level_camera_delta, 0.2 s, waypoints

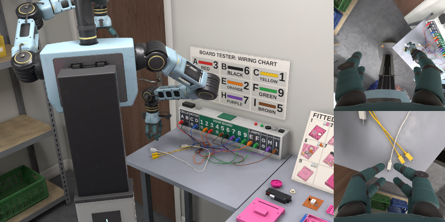R -106 851 1632, 0 100 0, -29 0 -96, 17, tips 18 -17 131, 19 16 131, -19 16 131, -19 -17 131. L -307 406 1702, 0 100 0, 99 0 11, 112, tips 19 66 131, 19 -66 131, -19 -66 131, -19 66 131. Base. Camera 936, -2 40 91, 100 5 0

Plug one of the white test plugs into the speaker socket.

R494502502501498500501t500500500i500501500m500500500r500500500 L501500499 B500500500
